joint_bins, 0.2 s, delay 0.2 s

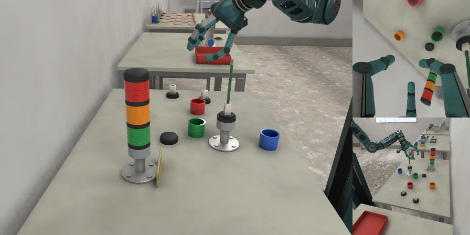R joints -51 21 90 -61 -99 -71, 503 273 250, 57 7 -82, -39 90 -20, 66, tips 0 -48 153, 24 14 152, -42 24 152. Torso joints 812. Base. Camera 419 1092 424, 16 -89 -42, -98 -19 2

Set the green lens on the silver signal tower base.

136 125 119 154 138 179 115 128 128 128 128 128 128 128 128 128 128 128 128 128
